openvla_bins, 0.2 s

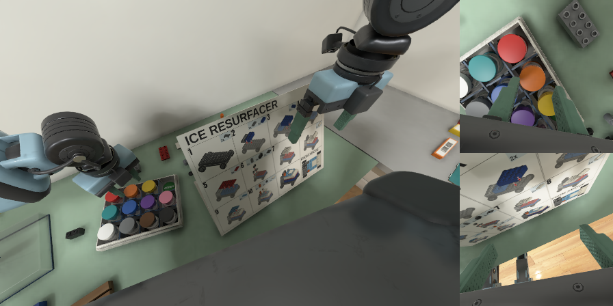R 189 -49 328, 0 60 80, 95 -26 20, 110. L -287 91 433, -11 55 83, 48 -70 53, 45. Base. Camera 477, 0 -60 -80

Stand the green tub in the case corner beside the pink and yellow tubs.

128 128 128 128 128 128 255 93 135 122 128 128 128 104 128 128 128
